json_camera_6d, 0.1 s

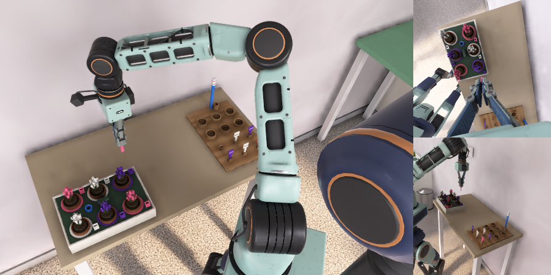R -242 2 984, -7 63 77, -50 -69 52, 3. Base. Camera 1018, 7 -63 -77
{"arm": {"position": [-0.242, 0.002, 0.984], "rotation": [-0.864, 0.348, -0.365, -0.499, -0.691, 0.523], "gripper": 0.003}, "base": [0.000, 0.000, 0.000]}

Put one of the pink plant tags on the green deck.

{"arm": {"position": [-0.290, 0.021, 0.969], "rotation": [-0.866, 0.339, -0.367, -0.494, -0.692, 0.526], "gripper": 0.000}, "base": [0.000, 0.000, 0.000]}
